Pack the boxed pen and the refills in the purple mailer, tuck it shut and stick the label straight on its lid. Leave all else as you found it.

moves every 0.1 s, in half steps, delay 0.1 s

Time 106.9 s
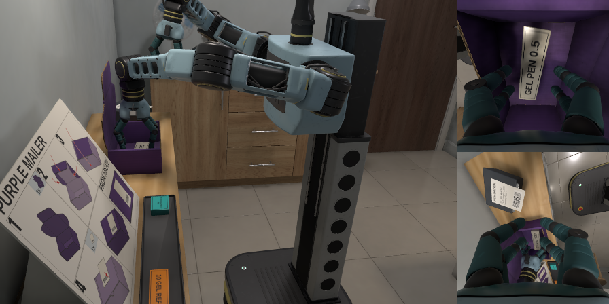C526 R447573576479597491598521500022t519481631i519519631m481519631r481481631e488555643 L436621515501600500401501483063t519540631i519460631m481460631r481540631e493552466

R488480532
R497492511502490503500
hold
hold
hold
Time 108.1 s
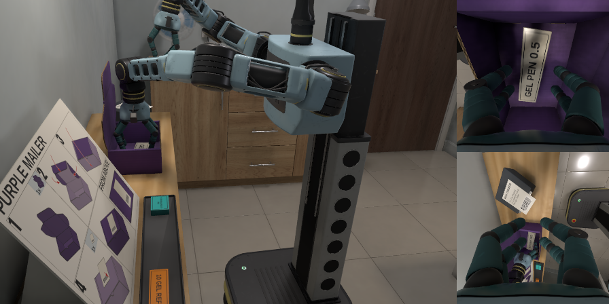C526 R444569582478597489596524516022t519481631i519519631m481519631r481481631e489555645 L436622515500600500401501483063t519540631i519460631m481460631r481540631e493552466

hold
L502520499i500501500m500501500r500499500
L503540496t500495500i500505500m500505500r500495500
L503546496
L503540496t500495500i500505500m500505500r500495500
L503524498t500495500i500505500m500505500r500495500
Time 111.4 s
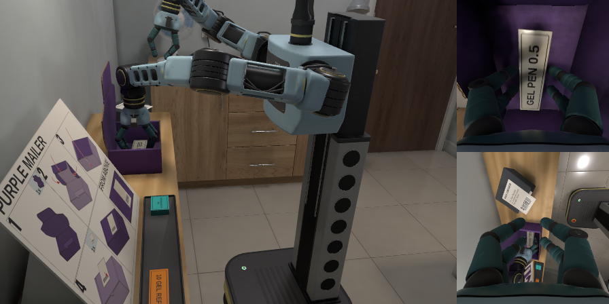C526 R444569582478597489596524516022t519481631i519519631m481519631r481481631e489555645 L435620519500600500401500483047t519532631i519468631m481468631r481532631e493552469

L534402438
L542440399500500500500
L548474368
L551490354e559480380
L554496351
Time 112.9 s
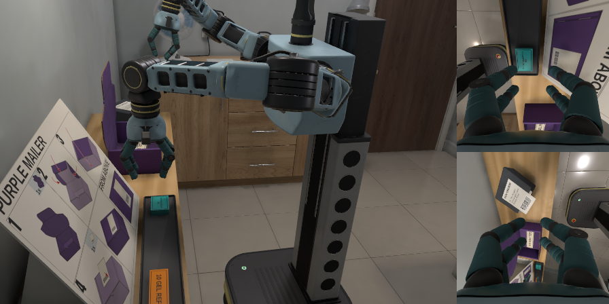C526 R444569582478597489596524516022t519481631i519519631m481519631r481481631e489555645 L458608445499600501401499483047t519532631i519469631m481468631r481531631e532549418

L539502345
L539502345
L539502345e541516484
L539504345497502499500
L539504345
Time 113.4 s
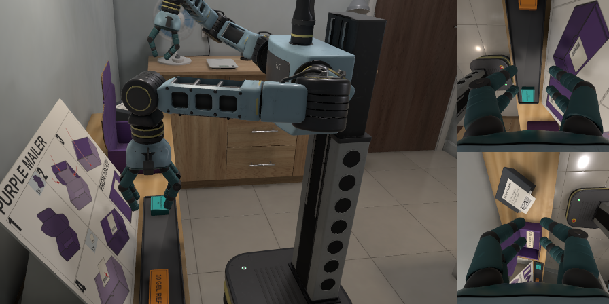C526 R444569581478597489596524516022t519481631i519519631m481519631r481481631e489555645 L466608412500600501401500483047t519532631i519469631m481468631r481531631e543553413

L539504345
L540508350
L535532366
L529554392
L520552429
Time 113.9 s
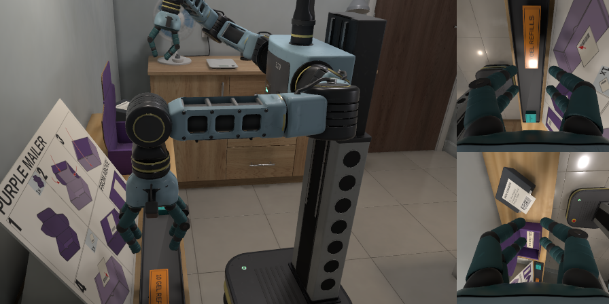C526 R445569581477597489596524516022t519481631i519519631m481519631r481481631e489555645 L472611386500600501401500484047t519532631i519469631m481468631r481531631e543556413

hold
L507514484
hold
hold
hold
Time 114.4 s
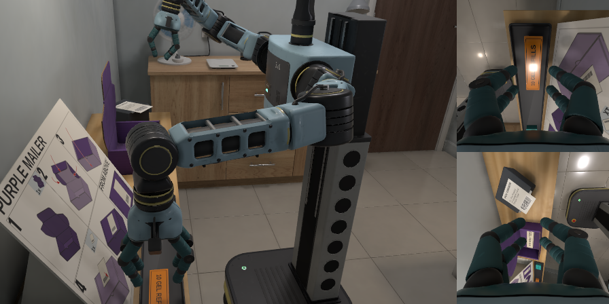C526 R445569581478597489596524516022t519481631i519519631m481519631r481481631e489555645 L473616379500600500401500484047t519532631i519469631m481468631r481531631e543558412

hold
hold
L502498503
L500498504
hold
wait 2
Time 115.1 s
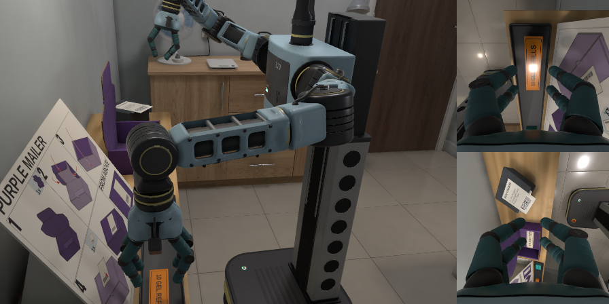C526 R444569581478597489596524516022t519481631i519519631m481519631r481481631e489555644 L473617380500600500401500484047t519532631i519469631m481468631r481531631e543558412

hold
L503526501t500498500i500504500m500504500r500496500
L503552501t500494499i500510498m500509499r500490498
L504568500t500495500i500505500m500505500r500495500
L504564500t500499500i500502500m500501500r500498500
L507544501t500495500i500507499m500508499r500493499
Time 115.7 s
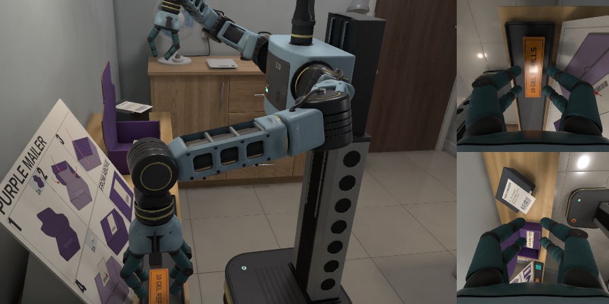C526 R444569581478597489596524516022t519481631i519519631m481519631r481481631e489555645 L473625379500600500401500484036t519527631i519475631m481473631r481525631e542560412

L510526501t500501500i500500501m500500501r500500501
L508516502500498500500t500496499i500506499m500506499r500494499e503500501
L506514503t500501501i500496501m500497501r500504501e498498501
hold
hold
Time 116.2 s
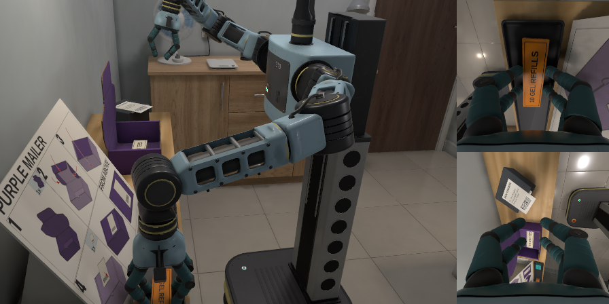C526 R445569581478597489596524516022t519481631i519519631m481519631r481481631e489555645 L474630380500600500401500483034t519526631i519476631m481475631r481525631e543561412

L501502502i500498500
Lr500501500
Lt500494500i500505500m500505500r500495500
hold
Li500505500m500506500r500495500
L503502501t500498499i500502499m500502499r500498499
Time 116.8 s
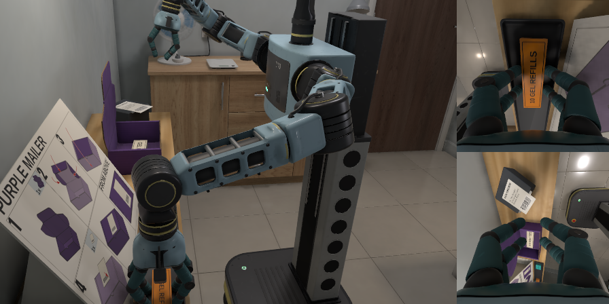C526 R445569581478597489596524516022t519481631i519519631m481519631r481481631e489555645 L474630380500600500401500483028t519522631i519478631m481477631r481522631e543561412

Lt500494498i500510497m500510497r500491497
Lt500489496i500517494m500517494r500484494
Lt500486496i500521493m500521493r500480493
Lt500486496
Lt500487496
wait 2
L501464506
L498432517500502500500
L489418554
L481428593
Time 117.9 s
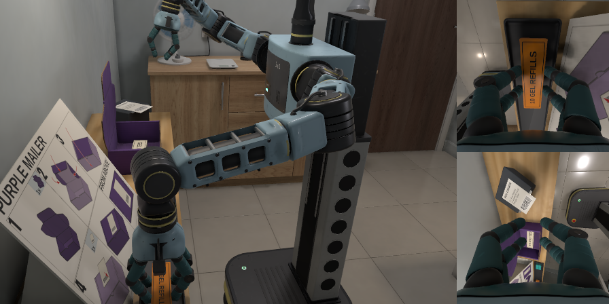C526 R444569581478597489596524517022t519481631i519519631m481519631r481481631e489555645 L474623382500600500401500484028t519522631i519478631m481478631r481522631e544559412

L474450625
R502500503 L469462641e497480504
L467472649e483478507
L466474652e474476510
L467476654e464478513
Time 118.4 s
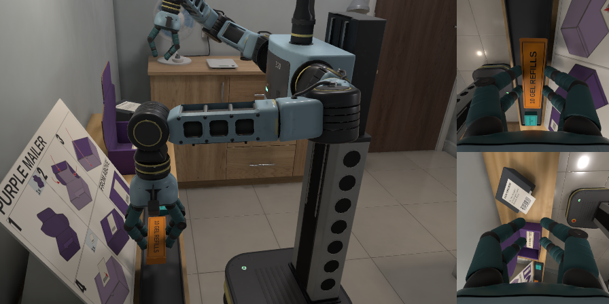C526 R445569581478597489596524516022t519481631i519519631m481519631r481481631e489555645 L467615411500600499401500484028t519522631i519478631m481478631r481522631e544555412

L468474651e455474518
Re503496501 L468476651e448470522
L468476651
L468476651503498501500
L467476654
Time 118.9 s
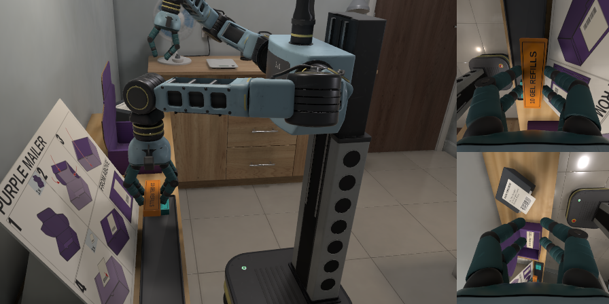C526 R444569582478597489596524516022t519481631i519519631m481519631r481481631e490554645 L461611437500600499401500484028t519522631i519478631m481478631r481522631e534550417

L467476654
L467478654e420466558
L466480652
L463482651
L460484650
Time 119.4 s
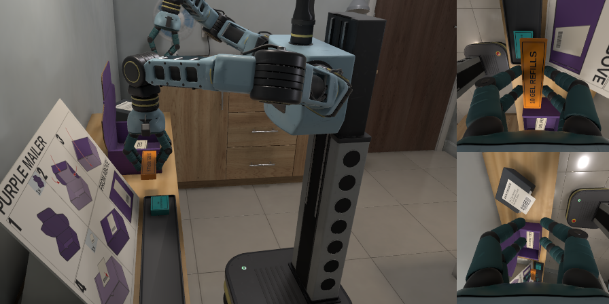C526 R444569582478597489596524516022t519481631i519519631m481519631r481481631e490555645 L453606469500600500401500483028t519522631i519478631m481478631r481522631e519544427

L458490650
L456494651
L453498650
L451498651501500502500
L451498651
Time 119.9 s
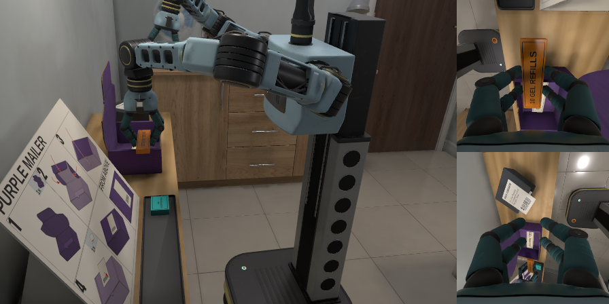C526 R444569582478597489596524516022t519481631i519519631m481519631r481481631e490554645 L444605494501600500401501483028t519522631i519478631m481478631r481522631e503543447

L453498650
L456500642
L469500604
L484500562
hold
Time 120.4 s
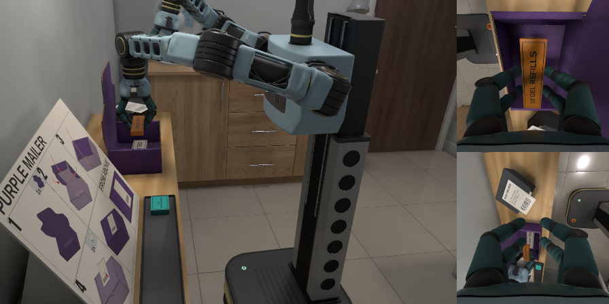C526 R444569582478597489596524516022t519481631i519519631m481519631r481481631e490554645 L436605519501600499401501483028t519522631i519478631m481478631r481522631e494546469

hold
hold
hold
hold
hold
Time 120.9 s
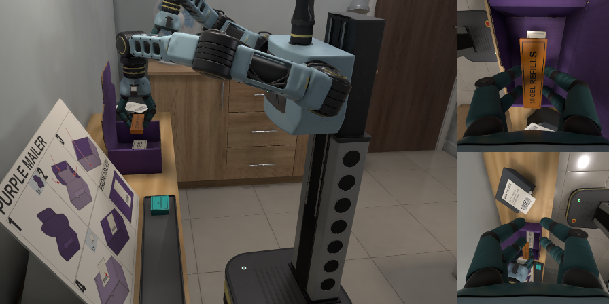C526 R444569582478597489596524516022t519481631i519519631m481519631r481481631e490554645 L436605520500600500401500483028t519522631i519478631m481478631r481522631e494546470

L503498496
L502498495
hold
hold
hold
L498534497
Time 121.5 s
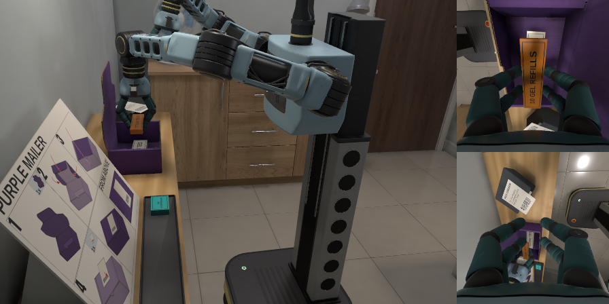C526 R444569582478597489596524516022t519481631i519519631m481519631r481481631e490554645 L436605519500600500401500483028t519522631i519478631m481478631r481522631e494546469

L495568496e489526509
L495596496
L496600497
L501582497
L503558498t500491498i500515495m500515495r500486496
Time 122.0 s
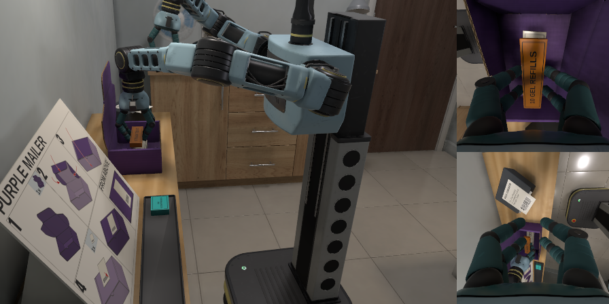C526 R444569582478597489596524516022t519481631i519519631m481519631r481481631e490554645 L435619519500600500401500483028t519522631i519478631m481478631r481522631e492552470

L503534498t500497499i500505499m500505499r500495499
Lt500501500i500499500m500499500r500501500
Lt500503500i500497500m500497500r500503500
Lt500504500i500496500m500496500r500504500
hold
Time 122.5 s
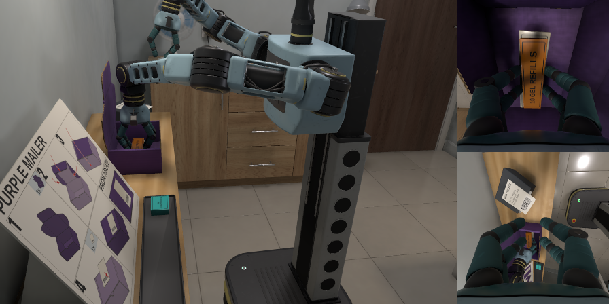C526 R444569582478597489596524516022t519481631i519519631m481519631r481481631e490554645 L435625519500600500401500483033t519525631i519475631m481475631r481524631e492554470

hold
Li500498500
Lt500501500m500499500r500501500
Lr500501500
hold
Lr500501500
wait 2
R489502476 L504460500
R475508455 L505420497t500495500i500505500m500505500r500495500
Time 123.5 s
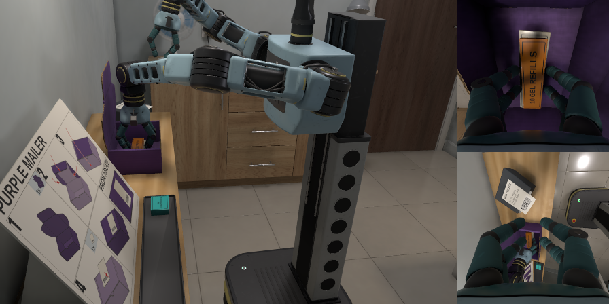C526 R444569581478597489596524516022t519481631i519519631m481519631r481481631e489554645 L435624519500600500401500483039t519528631i519472631m481472631r481528631e492554470

R464512435 L511386487501500502500
R457514428 L516376471500500504500i500505500m500505500
R458514425 L520382445501500511500t500495500i500505500m500505500r500495500
R456512426 L521392422502500515500t500499500i500501500m500501500r500499500
R456514429 L520400401502502520500t500496499i500506498m500506498r500494498
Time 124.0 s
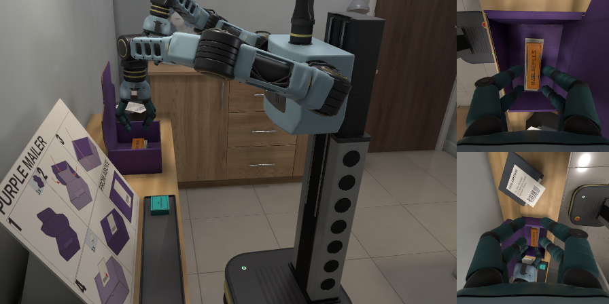C526 R436572569478597489596523517022t519481631i519519631m481519631r481481631e480553634 L437603513495600501402495483026t519521631i519478631m481479631r481522631e497542461

R453514428 L520406393502502520500t500498500i500502500m500502500r500497500
R447518434 L519408391503502521500t500496499i500507498m500507498r500493498
R442518441e468496438 L515410391503500521500t500492497i500513496m500513496r500488496
R436520451e472498442 L496416395502500520500t500498500i500503500m500503500r500498500
R431522458e475500443 L469430400501500518500t500502502i500496502m500496502r500504502
